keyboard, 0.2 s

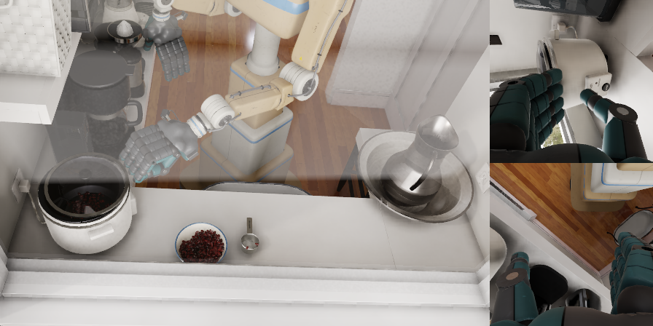R -182 1123 1435, 0 100 0, 69 0 -72, 156, tips 0 -96 181, 43 93 184, 14 93 184, -14 93 184, -43 93 184. L -170 1009 803, -76 41 -51, 34 91 23, 31, tips 0 30 181, 43 -26 184, 14 -26 184, -14 -26 184, -43 -26 184. Camera 1166, 9 76 64, 99 -12 0

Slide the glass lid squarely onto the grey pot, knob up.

L> a1 r1 s1
